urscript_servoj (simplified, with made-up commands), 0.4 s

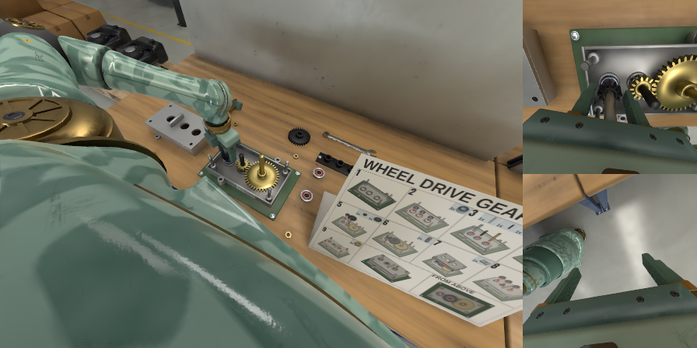R joints 169 38 108 132 30 10 -111, 120 -527 129, 0 -1 -100, 1 -100 1, 110. L joints 82 85 -103 133 95 -85 70, 300 354 72, 1 0 -100, -10 -99 0, 50. Torso joints 370. Base. Head 40 60. Camera 106 43 539, 38 32 -87, 64 -77 0
right: servoj([2.9583, 0.6575, 1.8816, 2.3071, 0.5282, 0.1717, -1.9408])
right: rq_move(0)
left: servoj([1.4333, 1.4750, -1.8016, 2.3194, 1.6530, -1.4813, 1.2294])
left: rq_move(140)
set_torso([0.370])
set_base([0.000, 0.000, 0.0000])
set_head([0.6987, 1.0496])

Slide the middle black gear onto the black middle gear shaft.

right: servoj([2.9568, 0.6579, 1.8827, 2.3060, 0.5282, 0.1724, -1.9403])
left: servoj([1.4999, 1.4832, -1.7373, 2.3432, 1.7961, -1.5993, 1.2623])
